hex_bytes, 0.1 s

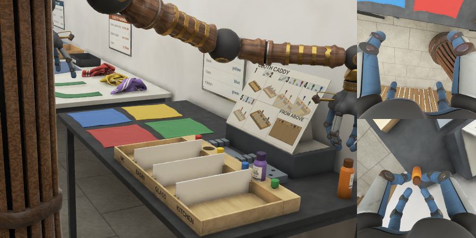R 562 511 1488, -1 100 -1, 76 1 65, 44, tips 0 -31 179, 31 0 179, 0 32 179, -31 0 179. L -530 412 1981, 0 100 0, 99 0 -14, 195, tips 0 110 179, 110 0 179, 0 -110 179, -110 0 179. Base. Camera 1521, 1 29 96, 100 -3 0

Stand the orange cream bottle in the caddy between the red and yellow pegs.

7C582B8257F6804757C6A800800800800800800800800800800800800800800800800800800000800800800800800800800800800800800800800800800
